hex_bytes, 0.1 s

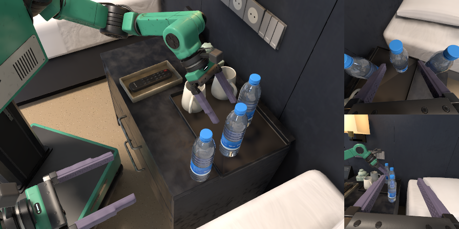R -94 460 220, 85 10 51, 51 3 -86, 80. L 142 601 493, 53 74 -41, -62 0 -78, 80. Camera 789, 0 79 62, 100 0 0

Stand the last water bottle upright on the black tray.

8008008008008008000007DC8DB7607DA811832010
